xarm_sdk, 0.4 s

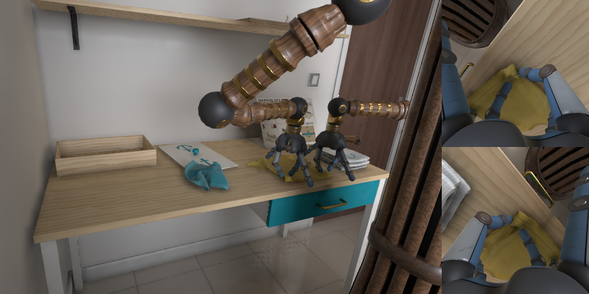R 421 -141 35, 0 0 -100, 1 100 0, 30, tips 0 -25 179, 144 0 160, 0 25 179, -146 0 157. L 431 74 36, 1 0 -100, 2 100 0, 30, tips 0 25 179, 146 0 157, 0 -24 179, -146 0 157. Base. Camera -416 814 498, 85 -42 -32, -42 -90 7
right.set_servo_cartesian([421.1, -140.9, 34.8, -180.0, -0.1, 179.7])
right.set_gripper_position(129)
right.move_thumb(0.0, -24.7, 179.0)
right.move_index(143.6, -0.2, 159.7)
right.move_middle(-0.1, 24.6, 178.5)
right.move_ring(-146.4, 0.1, 157.2)
left.set_servo_cartesian([431.4, 73.6, 36.1, 179.9, 0.5, 179.0])
left.set_gripper_position(128)
left.move_thumb(0.0, 24.9, 179.1)
left.move_index(146.2, -0.1, 157.3)
left.move_middle(-0.2, -24.2, 178.9)
left.move_ring(-145.7, 0.2, 157.3)
base.move(0.0, 0.0, 0.0)

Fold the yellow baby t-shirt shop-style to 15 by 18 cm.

right.set_servo_cartesian([420.7, -141.2, 25.7, -180.1, 0.0, 179.7])
right.set_gripper_position(130)
right.move_thumb(0.0, -24.9, 178.4)
right.move_index(146.4, -0.3, 157.1)
right.move_middle(-0.1, 24.9, 178.3)
right.move_ring(-146.7, 0.1, 157.4)
left.set_servo_cartesian([429.8, 72.9, 26.8, 179.9, 0.5, 179.1])
left.set_gripper_position(129)
left.move_thumb(0.0, 25.0, 179.1)
left.move_index(145.5, -0.1, 157.0)
left.move_middle(-0.2, -24.6, 179.0)
left.move_ring(-146.0, 0.2, 157.0)
